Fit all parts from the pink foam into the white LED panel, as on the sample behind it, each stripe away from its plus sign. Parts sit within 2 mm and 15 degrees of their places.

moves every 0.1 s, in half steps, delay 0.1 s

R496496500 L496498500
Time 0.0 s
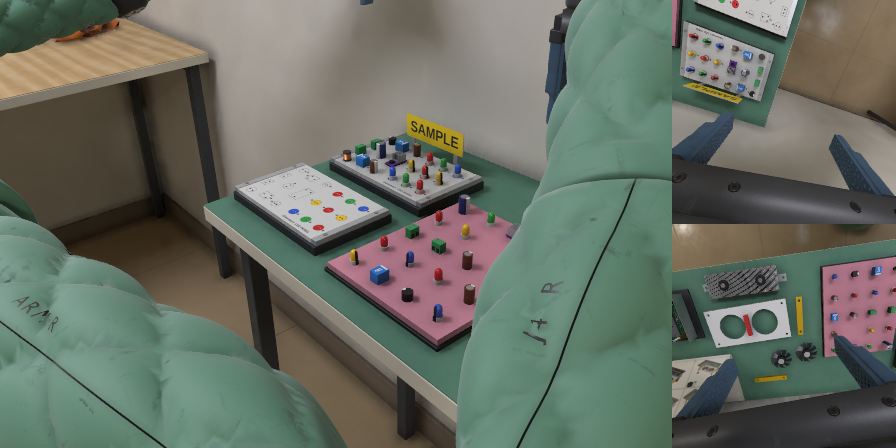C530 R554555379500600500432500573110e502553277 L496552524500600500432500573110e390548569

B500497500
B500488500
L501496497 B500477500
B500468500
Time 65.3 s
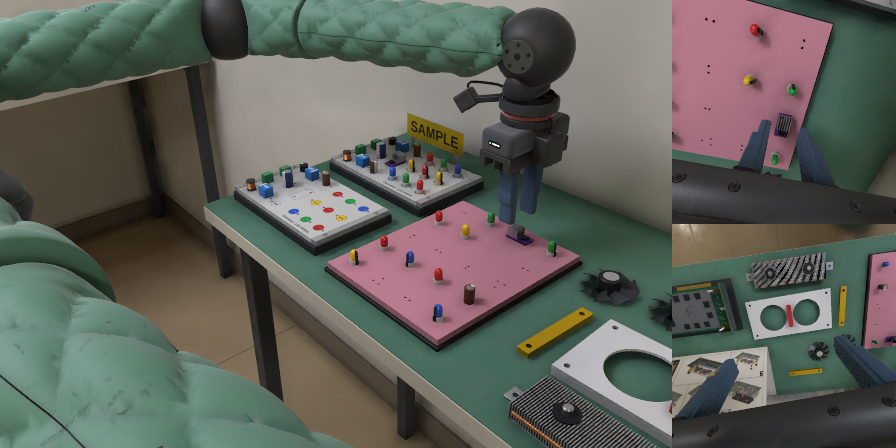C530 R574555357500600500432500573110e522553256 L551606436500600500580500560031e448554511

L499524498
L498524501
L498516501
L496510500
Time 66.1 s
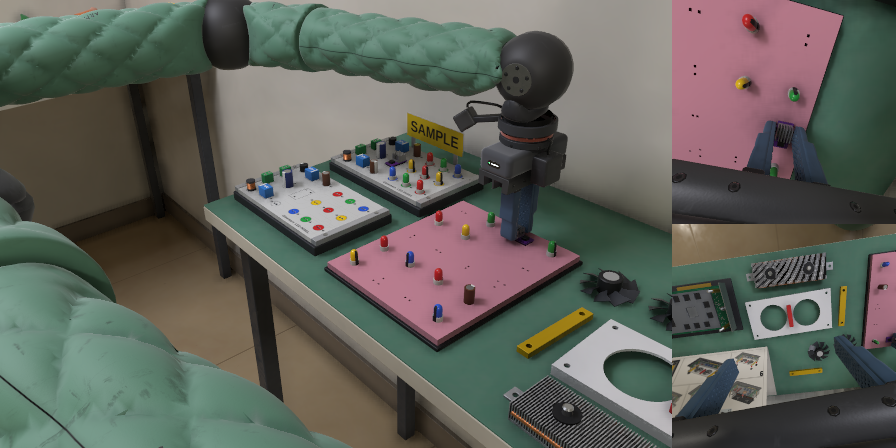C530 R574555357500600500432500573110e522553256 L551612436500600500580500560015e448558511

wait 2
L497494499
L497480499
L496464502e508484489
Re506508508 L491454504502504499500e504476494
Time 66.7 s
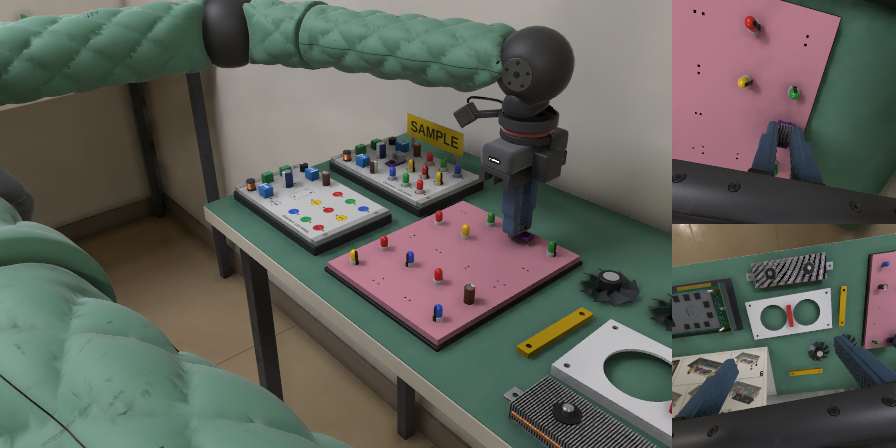C530 R574555357500600500432500573110e522553256 L551610436500600500580500560015e448557511

L481452507500510500500e499482503
L467462514500520500500e486490518
L448474525500532500500e474496534
Re505508506 L423484539500546500500e457502554
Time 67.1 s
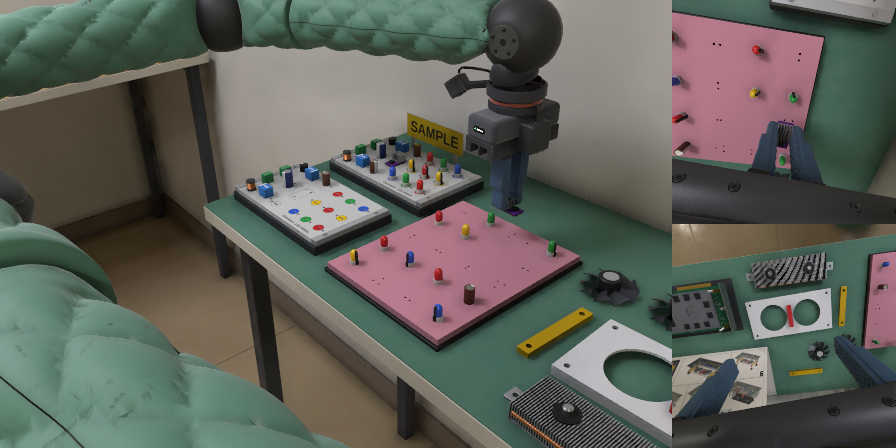C530 R574555357500600500432500573110e522553256 L546601438501600500586499550015e446552514

L403488548498558501500e443508567
L391492554499568503500e432508572
L382492559501574502500e420506578
Re505506506 L379496558501574502500e415512574
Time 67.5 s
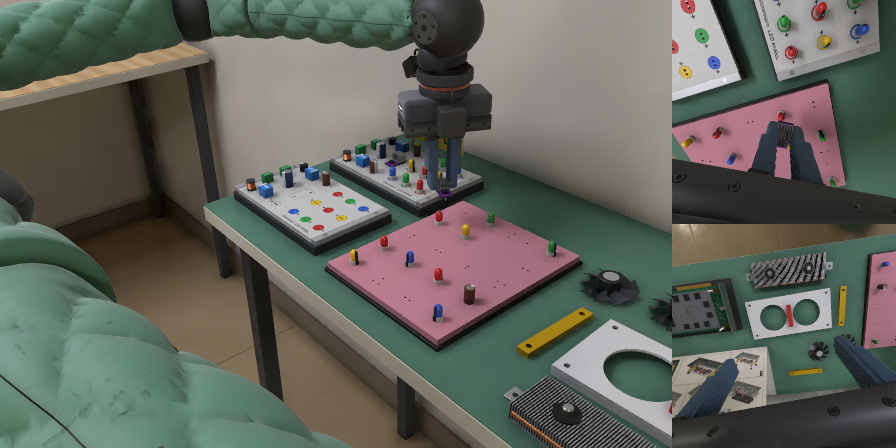C530 R574555357500600500432500573110e522553256 L524599449501600500600499506015e432551531

L377498558501574502500e408512573
L377504558499576503500e404516568
L380504559499576503500e402512564
L392506552501568502500
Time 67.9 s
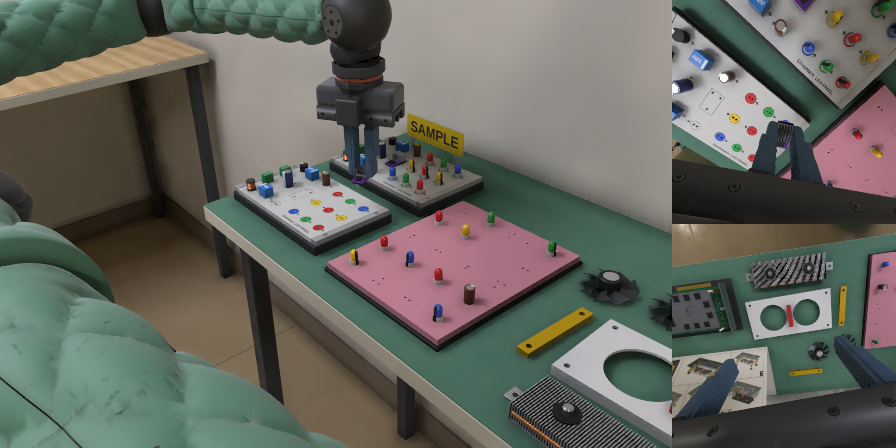C530 R574555357500600500432500573110e522553255 L498600462501600500587499450015e410552548

L410504543501556502500
L433502532499542503500
L458500520498526501500
L480500509500512500500
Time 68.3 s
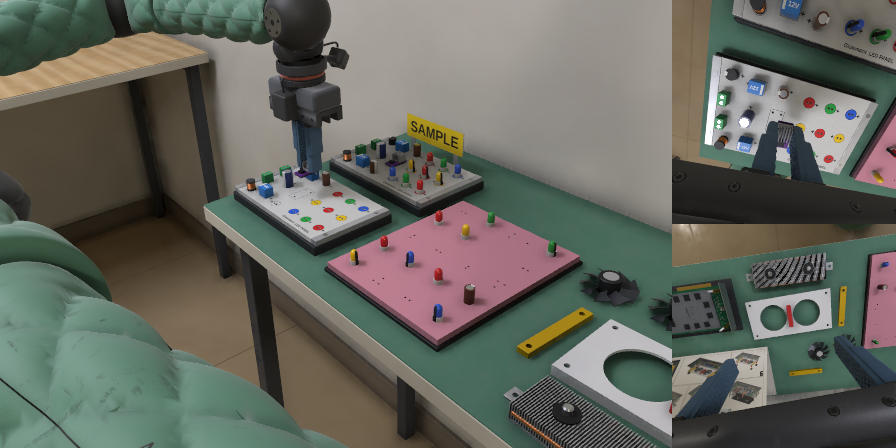C530 R574555357500600500432500573110e522553255 L481601470500600500562500422015e391554557

hold
L497498499
hold
L496500500
L496512502
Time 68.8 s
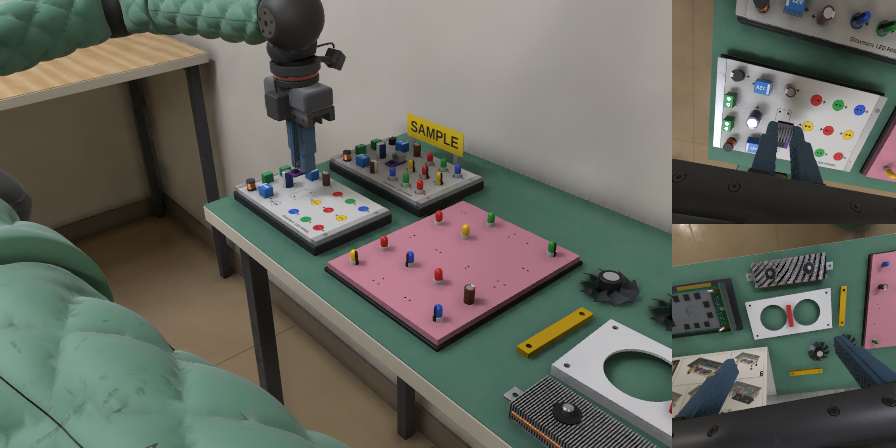C530 R574555357500600500432500573110e522553255 L479601471500600500560500420015e389555559

L496526502
L498528501
L498522501
L498516501
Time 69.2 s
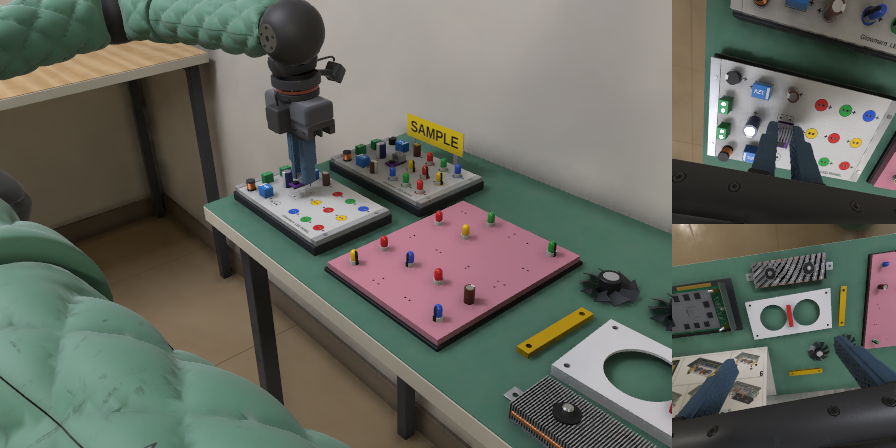C530 R574555357500600500432500573110e522553255 L479607471500600500560500420015e388558559

L497514499
L497512499
L497510499
L498506501
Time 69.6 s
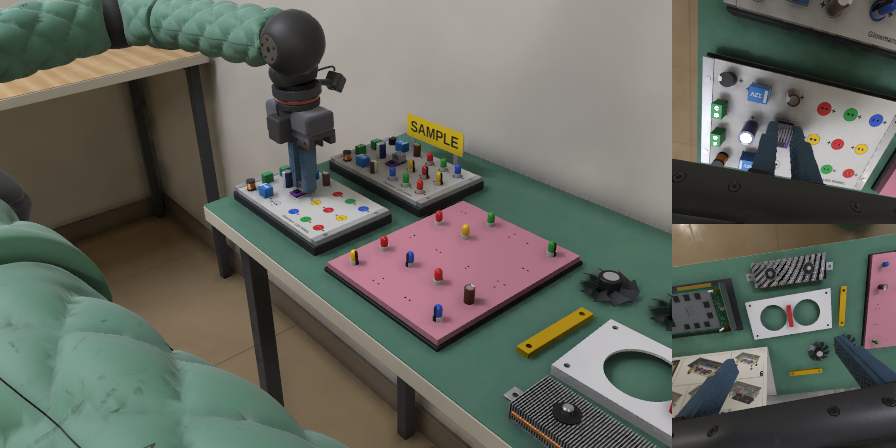C530 R574555357500600500432500573110e522553255 L479610471500600500560500420015e388560559

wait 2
L498502501500500500514
L498500501500500500508
L498498501
L497492499
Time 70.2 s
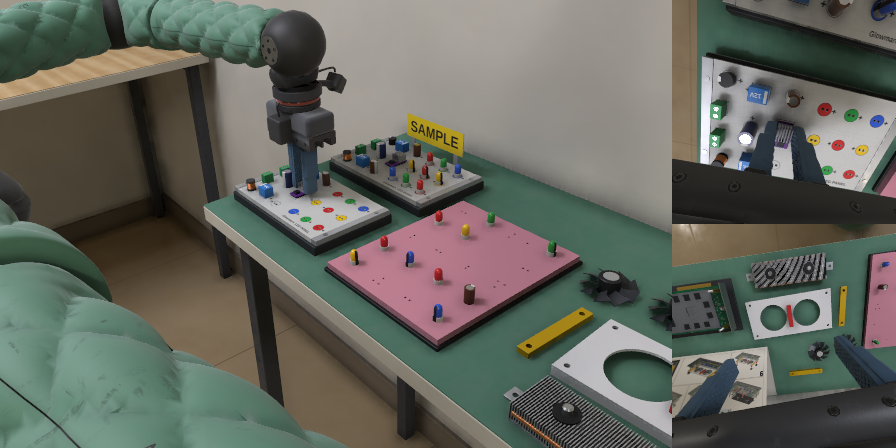C530 R574555357500600500432500573110e522553256 L479610471500600500560500420029e388560559

L497476499e504486500
Re506506508 L497464499
L502468495500496500500
L507476488500492500506
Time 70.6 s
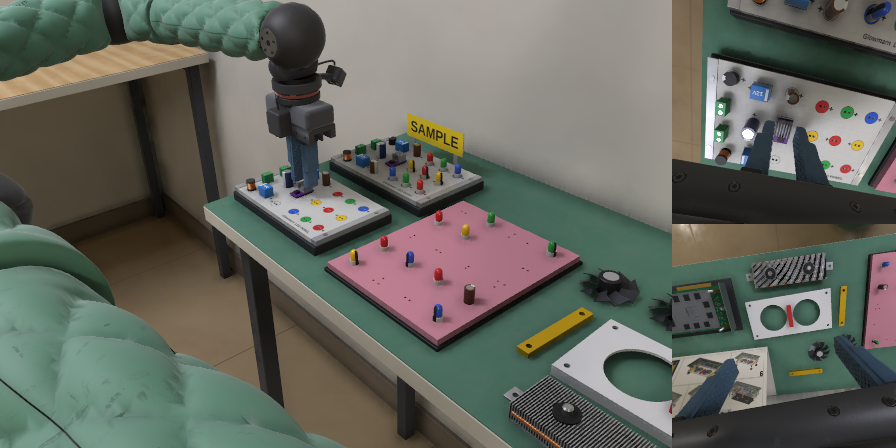C530 R574555357500600500432500573110e522553256 L479607471500600500560500420023e388557559

L516488473500484500500
L527490458500474500500
L542490440500460500500
L554490423499450498500
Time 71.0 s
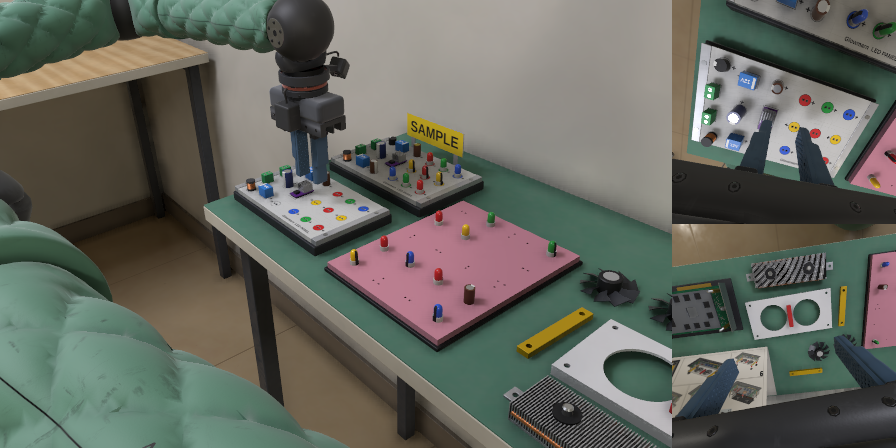C530 R574555357500600500432500573110e522553255 L485603464499600500572500431029e400555553

L562492411501442497500
L564492405500440500500e606494430
L565494400500438500500
L565496405499436498500
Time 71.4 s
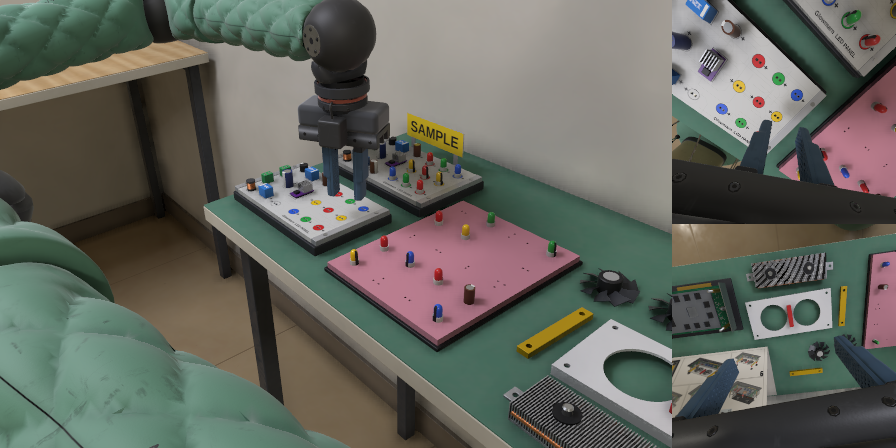C530 R574555357500600500432500573110e522553255 L497602447499600500593501464029e417554543

L566500402499436498500
L567502404499438498500
L568506401501436497500e588500405
L565508405502436499500
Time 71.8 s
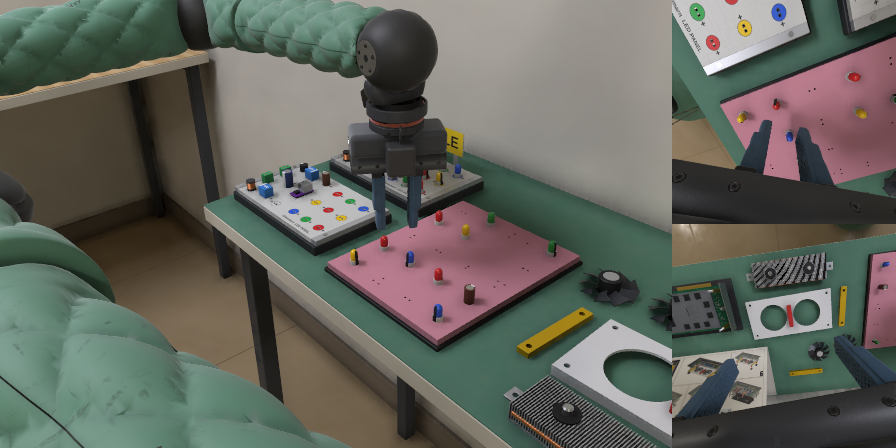C530 R574555357500600500432500573110e522553256 L513603425499600500599501511029e437554525

L557508415499444498500
L549508426499452498500
L536506450499466498500
L523502469499478498500
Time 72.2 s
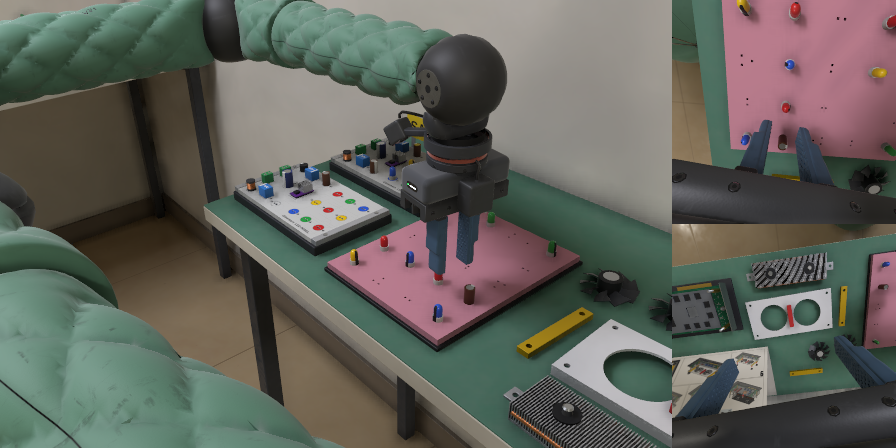C530 R574555357500600500432500573110e523554256 L526605406499600500586500552029e451555507

L509500487499490498500
hold
L496496502
hold
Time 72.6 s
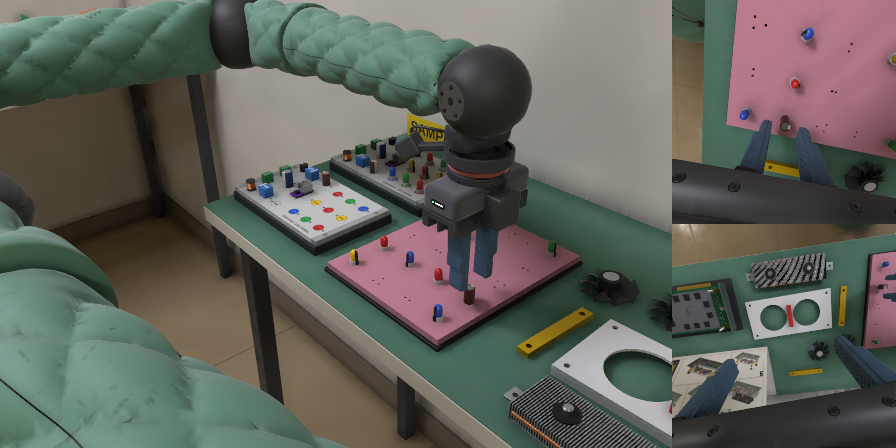C530 R574555357500600500432500573110e523554256 L529606401500600500580500560029e454555503

L498498501
L498510501
L499522503
L497524504
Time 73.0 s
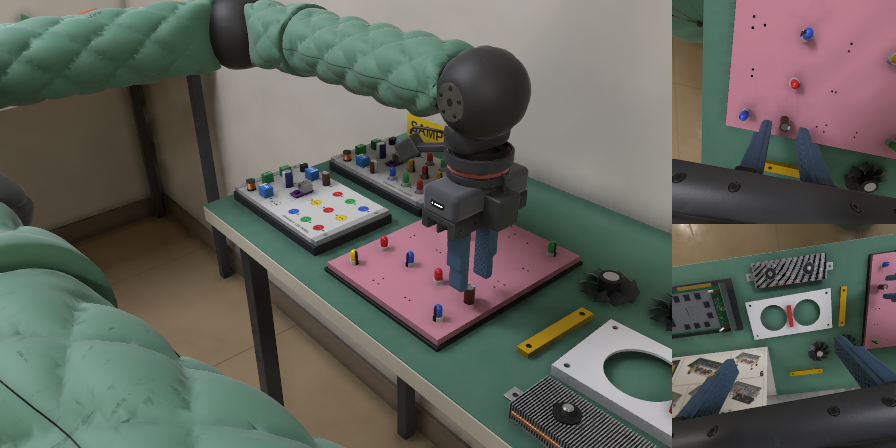C530 R574555357500600500432500573110e523554256 L529607402500600500580500560029e454556503

L496518502e504508494
L497510499e505506491
L497504499500500500471
L497502499
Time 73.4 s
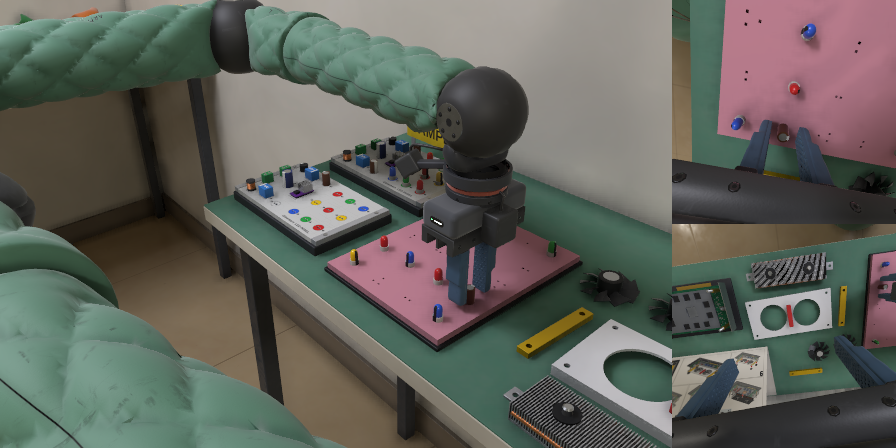C530 R574555357500600500432500573110e523553256 L529612402500600500580500560029e453558503

hold
hold
hold
hold
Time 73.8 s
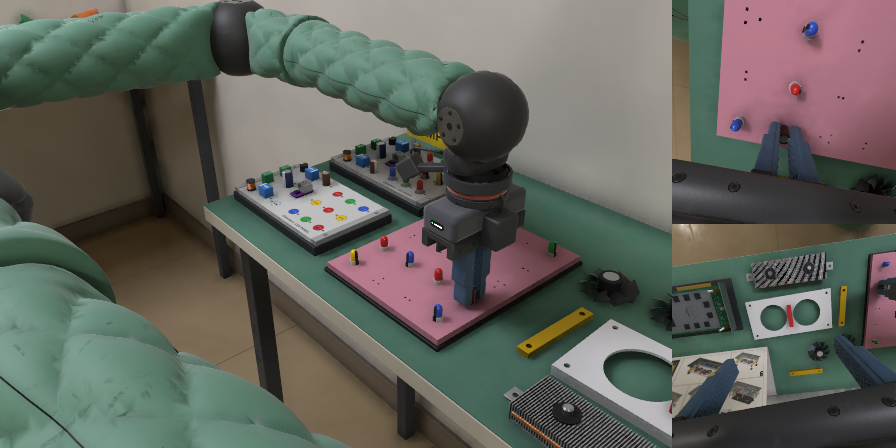C530 R574555357500600500432500573110e522553256 L529612402500600500580500560011e453558503

L497492499
L498480501
L496466502
L492456506500502500500
L485452511500508500500
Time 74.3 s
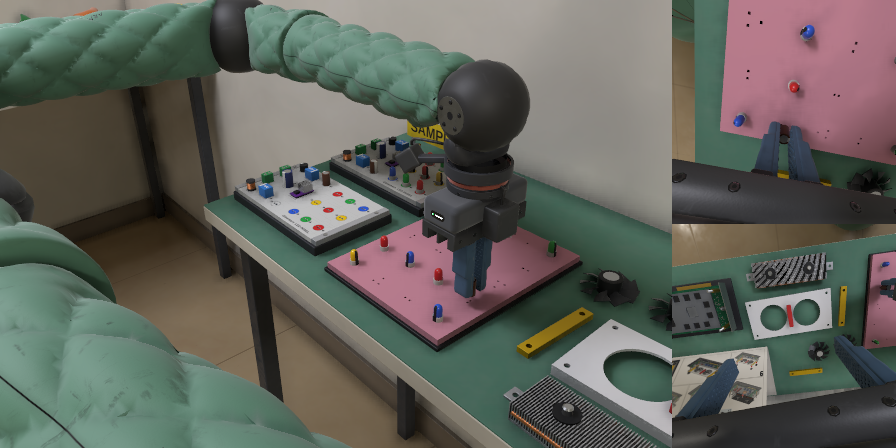C530 R574555357500600500432500573110e522553256 L529609402500600500580500560011e453556503

L473462522500518500500
L461476534500526500500
L446484554500538500500e464498555
L431490568500550500500e452500567
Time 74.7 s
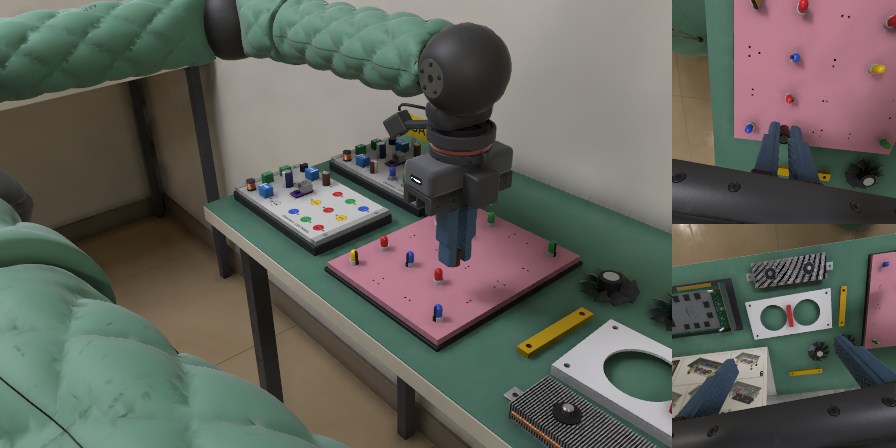C530 R574555357500600500432500573110e522553256 L524601407500600500587500549011e450553509

L418490579500558500500e438504578
L414492581501562502500e431506577
L412494586501564502500e426508577
L411496587501564502500e416510580
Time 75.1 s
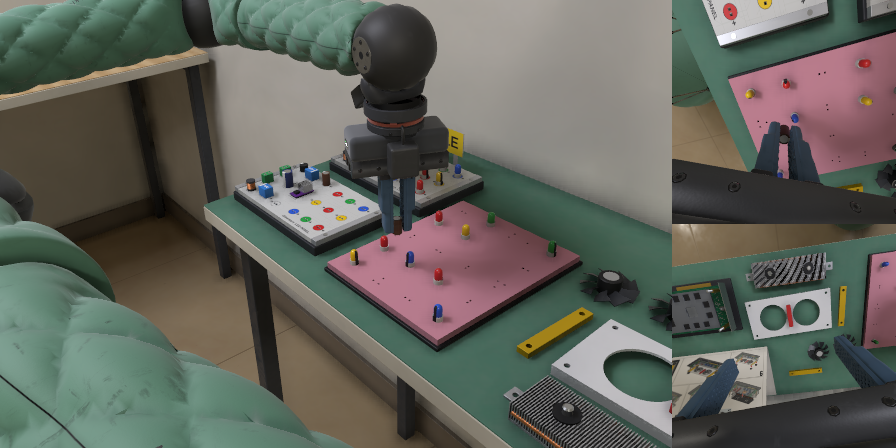C530 R574555357500600500432500573110e522553256 L508600424501600500600499509011e435552527

L411498587501564502500e414510574
L414500585501562502500e409510570
L412504586501564502500
L414504585501562502500
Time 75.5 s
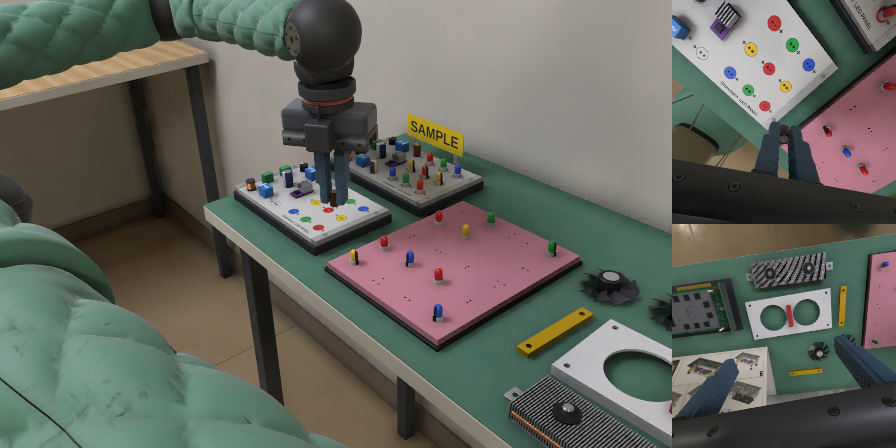C530 R574555357500600500432500573110e522553256 L489600443501600500592499461011e415554545

L422504577500556500500
L434504562500546500500
L453504545501534502500
L470500530501522502500
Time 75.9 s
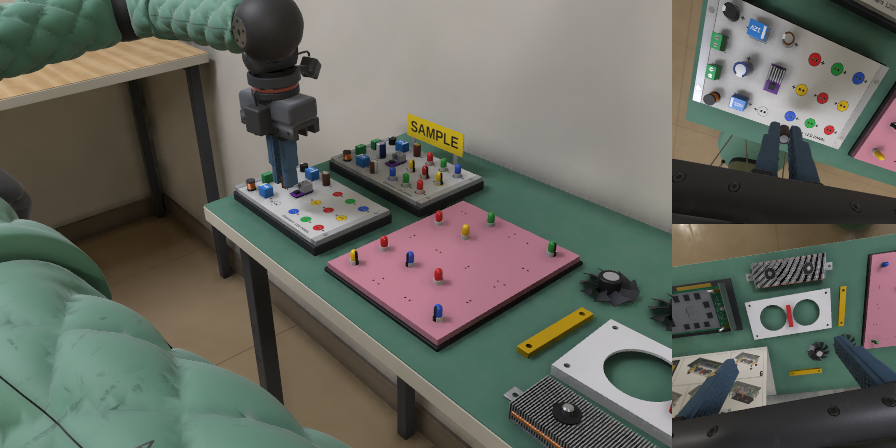C530 R574555357500600500432500573110e522553255 L472601459501600500568499427011e393556557

L486498513
L495498503500502500500
hold
hold
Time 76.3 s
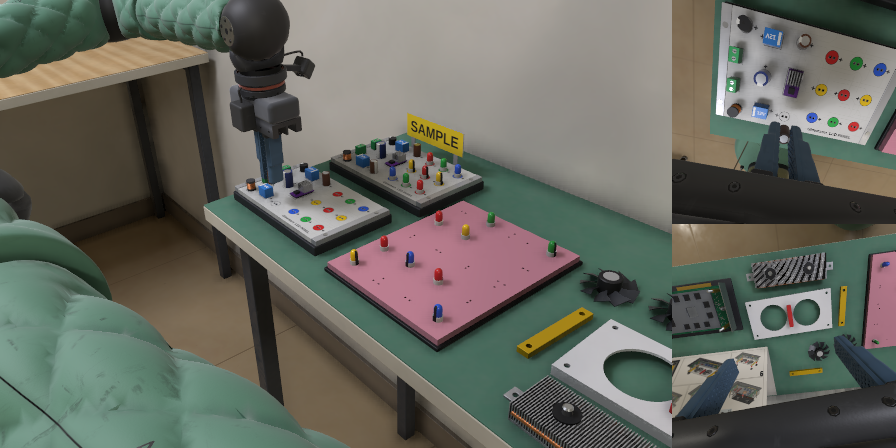C530 R574555357500600500432500573110e522553255 L468601463500600500560500420011e387557559

L499512503
L501526502
L500530500
L497524499
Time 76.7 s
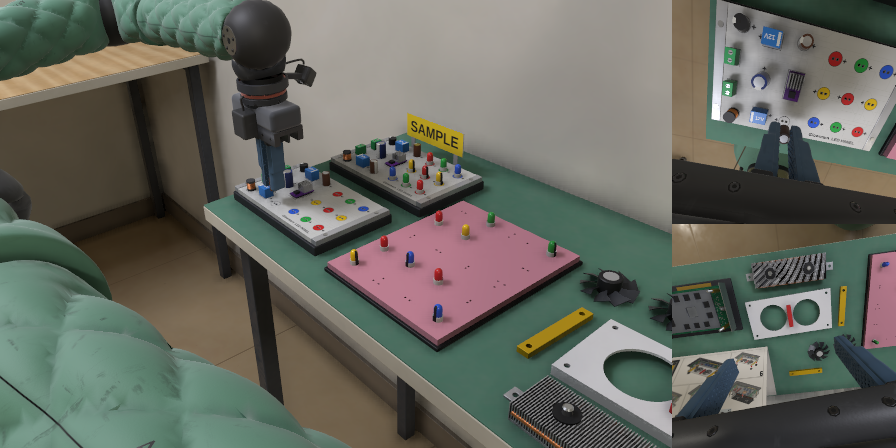C530 R574555357500600500432500573110e522553255 L469605464500600500560500420011e387559559

L497518499
L498512501e504504498
L498510501
L498508501
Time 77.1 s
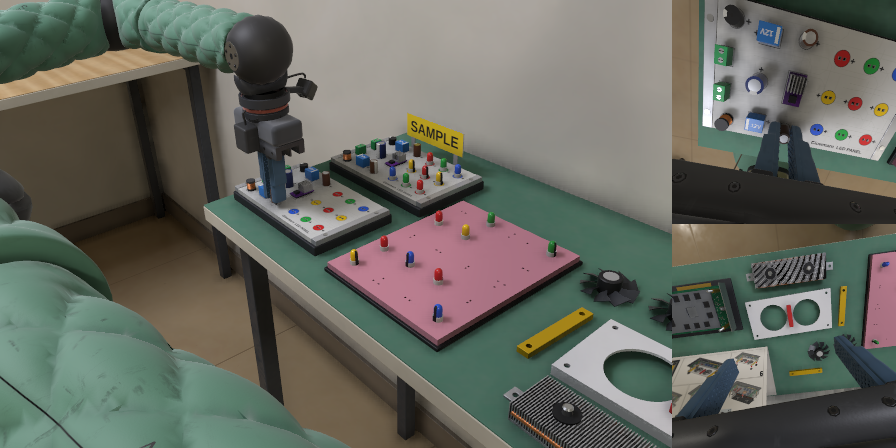C530 R574555357500600500432500573110e522553255 L469610463500600500560500420011e387561559

L498506501
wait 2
L498500501500500500515
L498500501500500500509
L498498501
L498494501
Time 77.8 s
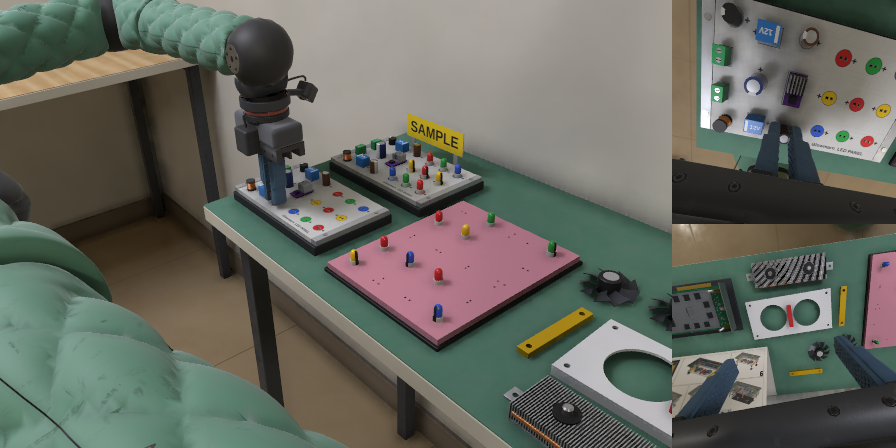C530 R574555357500600500432500573110e522553256 L469610463500600500560500420012e387561559

L497476499
L497462499
L502466495500496500500
L508478489500490500506
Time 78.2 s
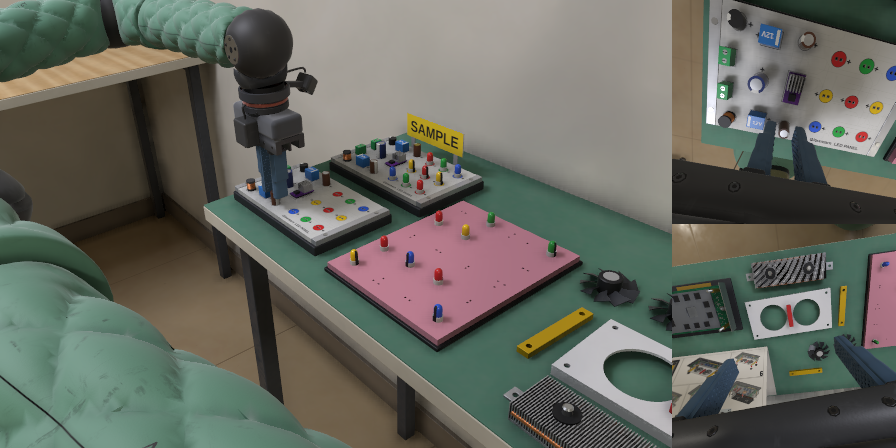C530 R574555357500600500432500573110e522553255 L469606463500600500560500420020e387559559

L522486476500480500500
L536488463500468500500
L552490446500454500500
L566490433499442498500
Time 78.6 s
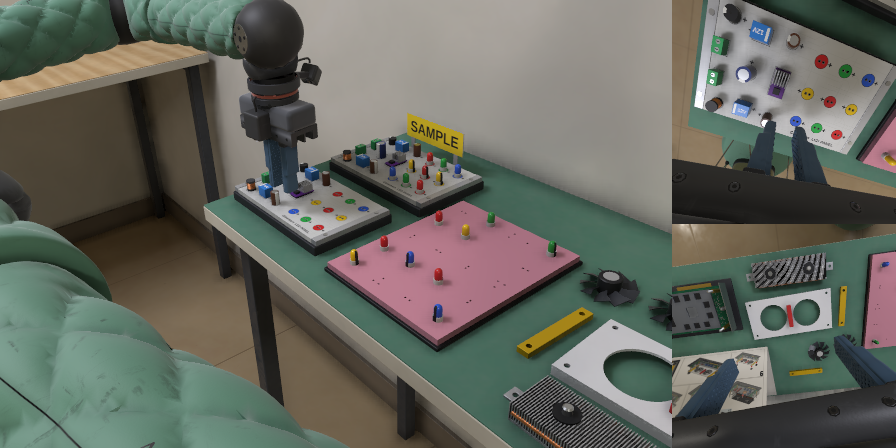C530 R574555357500600500432500573110e522553255 L474603458500600500572500430020e395557556

L577492424501434497500e602494440
L583494418502428499500e605492432
Re505502506 L585498413500424500500e607498422
L585500413499424498500
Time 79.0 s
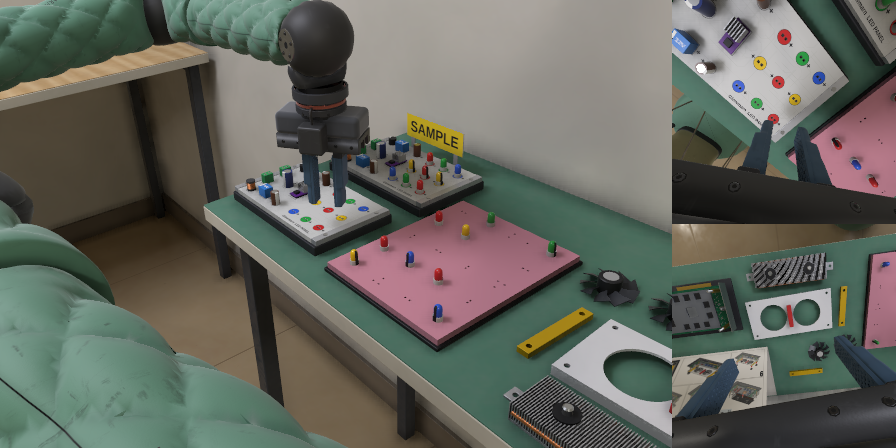C530 R574555357500600500432500573110e522553255 L491602442500600500596500473026e417555543

L584508416499426498500
L583506418499428498500
L573510425499434498500
L563508437499444498500e559506430
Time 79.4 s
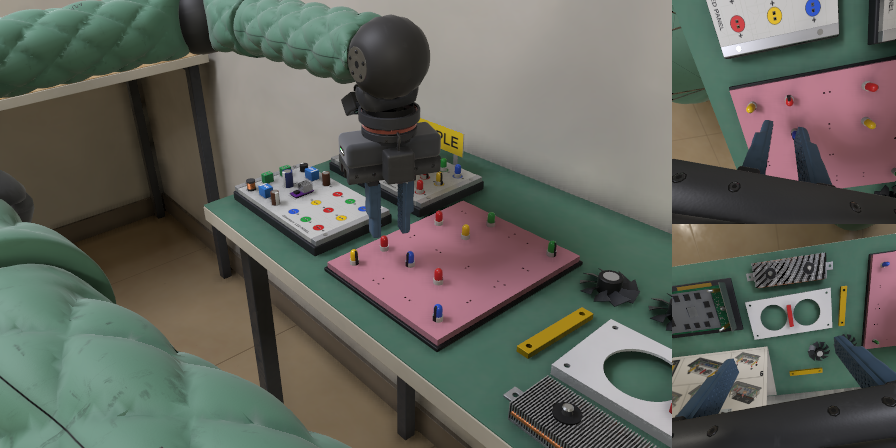C530 R574555357500600500432500573110e522553256 L511603423499600500595501530026e437556525

L545506454501458497500
L526504472501474497500
L512502488499488498500
L501498497
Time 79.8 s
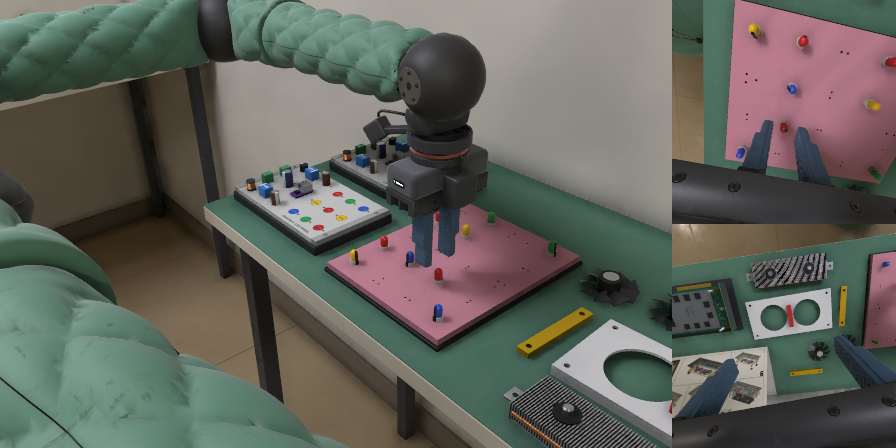C530 R574555357500600500432500573110e522553256 L521606412500600501581500559026e446556514

hold
hold
L498510501
L498520501
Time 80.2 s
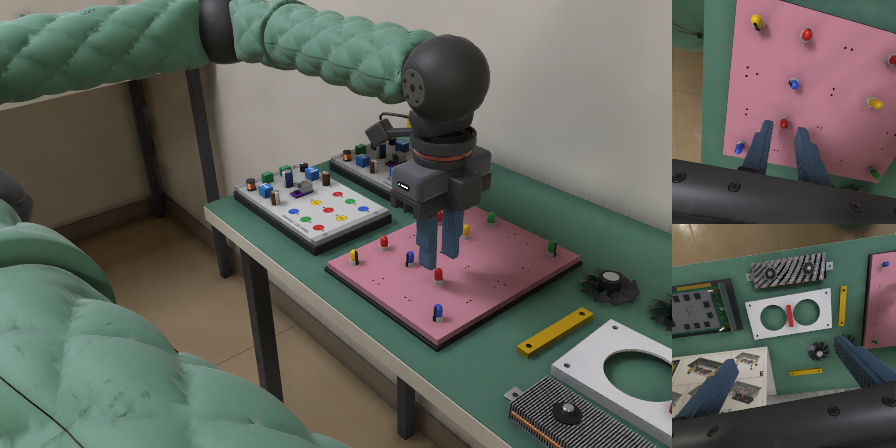C530 R574555357500600500432500573110e522553256 L522606412500600500580500560026e447556513

L498522501
L498516501
L498510501
L497506499500500500474
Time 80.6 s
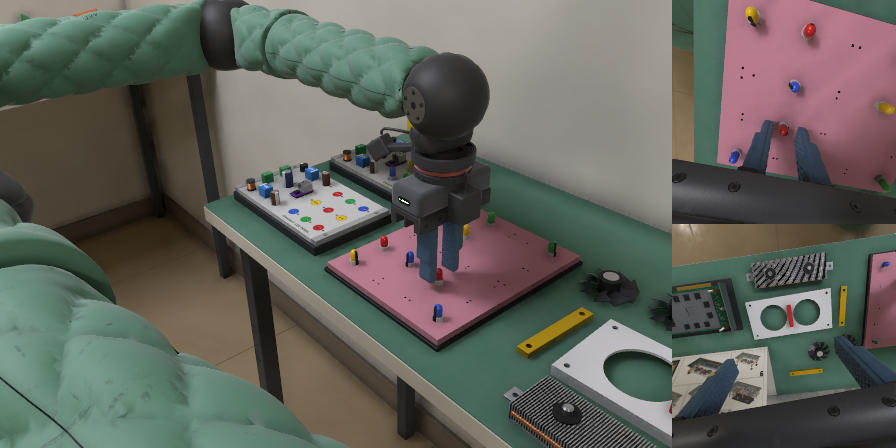C530 R574555357500600500432500573110e522553256 L522611412500600500580500560026e447559513

hold
hold
hold
L496494502
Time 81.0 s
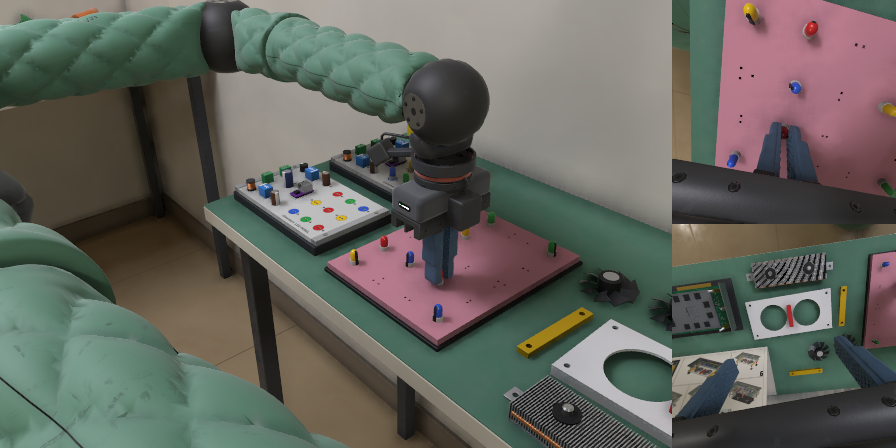C530 R574555357500600500432500573110e522553256 L522612412500600500580500560008e447560513

L496480502
L496464502
L494454505500496500500
L489452514500488500500
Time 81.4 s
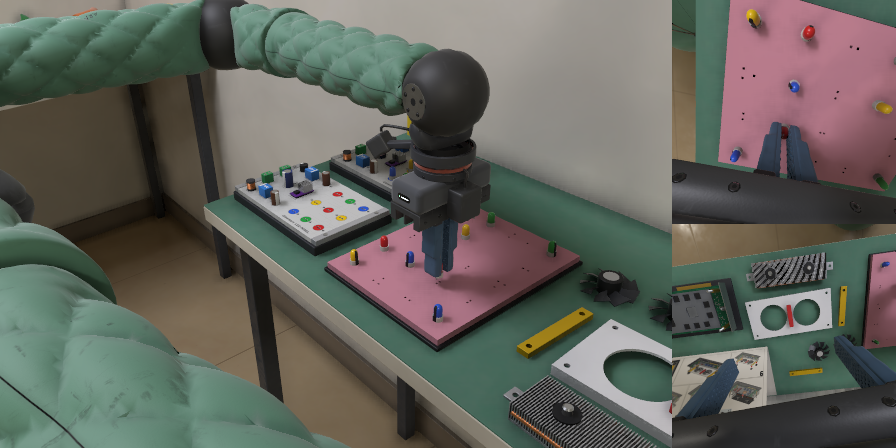C530 R574555357500600500432500573110e522553256 L522608412500600500580500560008e447558513

L482462531500476500500
L472474549500462500500e472492535
L459482573500444500500e455494555
L448488591500428500500e441500566
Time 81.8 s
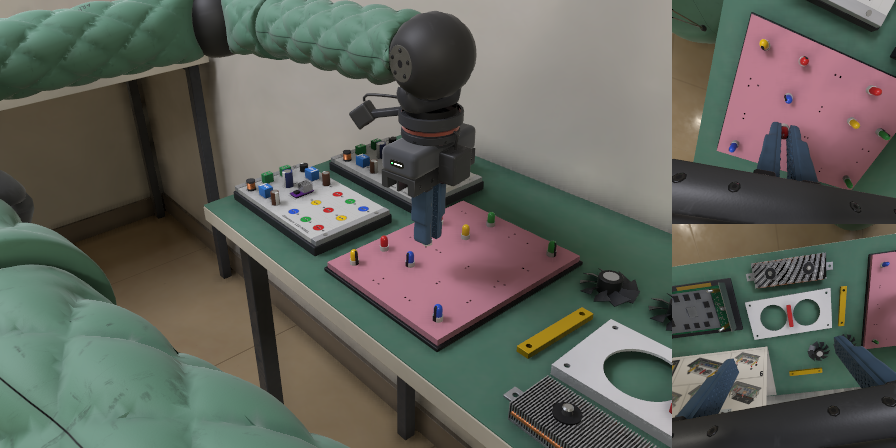C530 R574555357500600500432500573110e522553256 L518601419500600500567500574008e442554519

L442492605500416500500e422504579
L436492612500410500500
L433498616500408500500
L435504615501408502500
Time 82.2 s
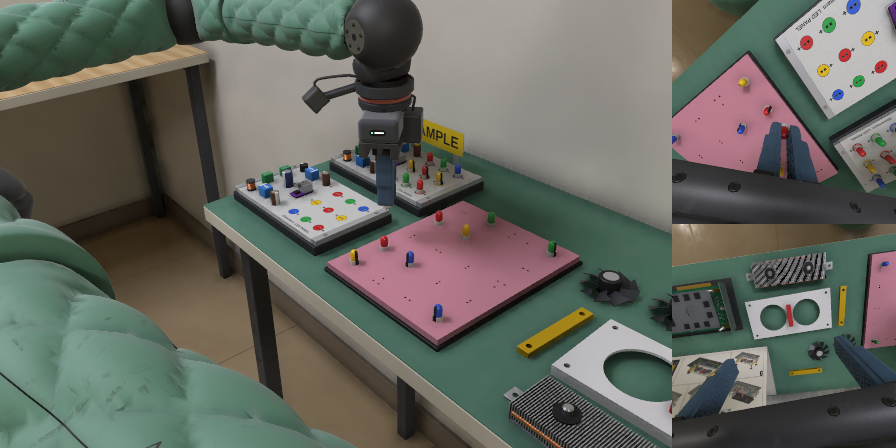C530 R574555357500600500432500573110e522552255 L506599441501600500513500599008e425553537

L444506602499418503500
L454506584500432500500e427504546
Re510514511 L466504563500450500500e444502531
L478500537500468500500
